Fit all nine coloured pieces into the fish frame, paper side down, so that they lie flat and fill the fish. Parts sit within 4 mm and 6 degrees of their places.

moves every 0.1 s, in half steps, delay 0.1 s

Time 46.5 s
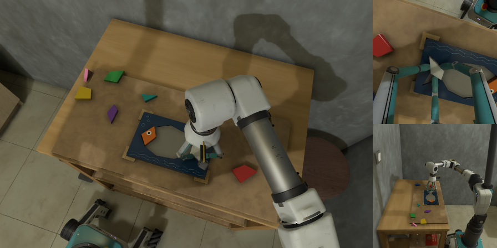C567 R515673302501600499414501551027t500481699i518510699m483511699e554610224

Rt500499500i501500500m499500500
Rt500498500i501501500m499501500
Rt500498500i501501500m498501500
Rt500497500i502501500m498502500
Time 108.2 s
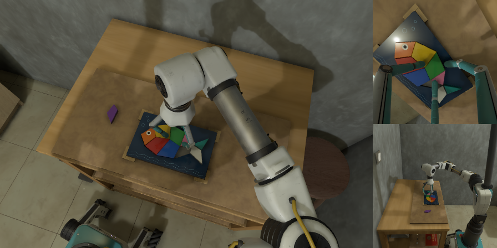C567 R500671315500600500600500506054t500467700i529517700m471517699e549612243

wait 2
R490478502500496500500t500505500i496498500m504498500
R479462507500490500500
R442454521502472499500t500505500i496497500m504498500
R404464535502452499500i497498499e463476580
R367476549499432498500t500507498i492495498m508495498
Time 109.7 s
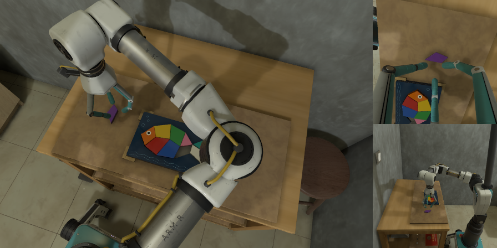C567 R451665334501600500558500581039t500474700i522513699m477513699e522608283

hold
hold
hold
hold
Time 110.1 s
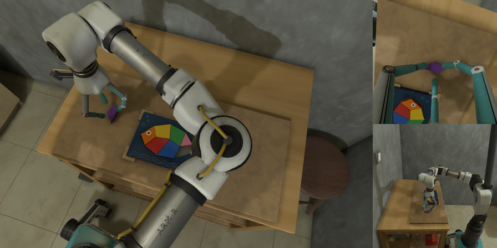C567 R447668335500600500552500585039t500474700i522513699m477513699e520609285

R497506499
R497514499499500498500
R497522499
R497524499
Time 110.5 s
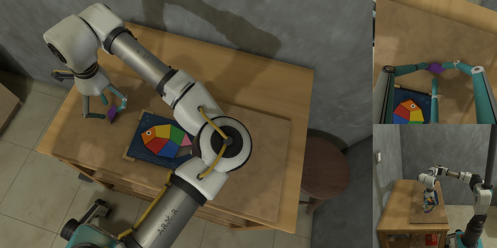C567 R447670335500600500552500585039t500474700i522513699m477513699e520610285

R497522499
R497520499
R498516501
R498512501
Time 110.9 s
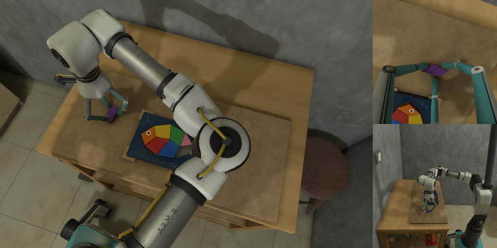C567 R447674335500600500552500585039t500474700i522513699m477513699e520612285

hold
R497502499
hold
hold
R497500499t500505500i496498500m504498500
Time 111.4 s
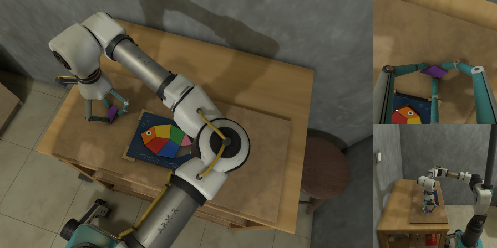C567 R447675335500600500552500585039t500474700i522513699m477513699e520613285

R497496499m508495500
R501478497t500505500i496497500m504498500
R508456494500504500500t500505500i496497500m504498500
R536444478500518500500t500501500i496498500m500501500e534466468
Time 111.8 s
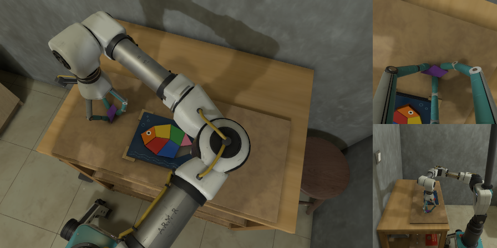C567 R448674335500600500552500585029t500479700i519511700m482510699e520613285

R569444459500534500500t500503499i495498498m506496498e559470444
R607454440500550500500m507495498
R629466426500558500500t500505498i495497498m507496498
R640480420500564500500t500504499
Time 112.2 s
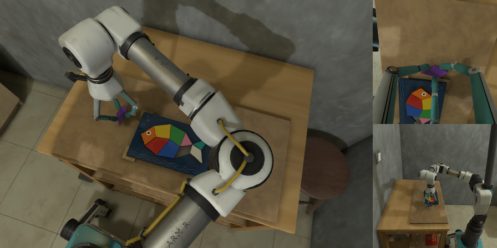C567 R460665328500600500568500573026t500481699i517509699m482510699e528608277

R642488416499566498500
R641496419499566498500i494498499
R636502421497564499500e569508359
R624508429497558499500
